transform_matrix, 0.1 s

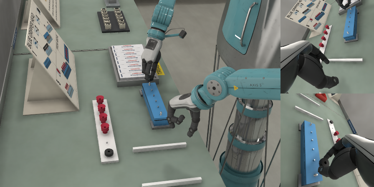R 369 -113 90, 1 0 -100, 63 78 1, 10, tips 15 30 124, 16 66 125, 6 45 62. L 356 251 133, 0 0 -100, -67 74 0, 26, tips 15 -18 124, 15 -76 125, 6 -44 74. Base. Camera 645 1084 805, -17 -82 -54, -98 18 3
right matrix: -0.780 0.626 0.008 0.369 0.626 0.780 0.000 -0.113 -0.007 0.005 -1.000 0.090; gripper: 0.010; thumb: 0.015 0.030 0.124; index: 0.016 0.066 0.125; middle: 0.006 0.045 0.062
left matrix: -0.742 -0.670 -0.002 0.356 -0.670 0.742 0.003 0.251 -0.001 0.003 -1.000 0.133; gripper: 0.026; thumb: 0.015 -0.018 0.124; index: 0.015 -0.076 0.125; middle: 0.006 -0.044 0.074
base: 0.000 0.000 0.000

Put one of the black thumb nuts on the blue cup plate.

right matrix: -0.786 0.618 -0.005 0.364 0.618 0.786 -0.005 -0.132 0.001 -0.007 -1.000 0.076; gripper: 0.000; thumb: 0.016 0.042 0.121; index: 0.017 0.053 0.122
left matrix: -0.742 -0.670 -0.002 0.356 -0.670 0.742 0.004 0.252 -0.001 0.004 -1.000 0.133; thumb: 0.015 -0.019 0.124; index: 0.015 -0.075 0.125
